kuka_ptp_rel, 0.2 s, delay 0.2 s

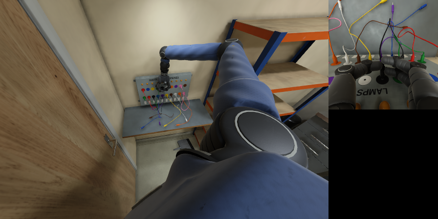R joints 93 68 -105 84 -73 3 53, 752 -666 252, 7 4 -100, 60 80 7, 0, tips 0 -14 159, 15 4 160, -15 13 161. Torso joints 917. Base. Head -44 46. Camera 113 -66 913, 49 -48 -73, -70 -72 0

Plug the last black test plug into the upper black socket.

PTP_REL {A1 0.02, A2 0.05, A3 0.01, A4 0.00, A5 -0.03, A6 0.01, A7 -0.05}
SET_thumb({thumb_x 0.0, thumb_y 1.1, thumb_z -1.1})
SET_index({index_x 0.0, index_y -1.0, index_z -1.0})
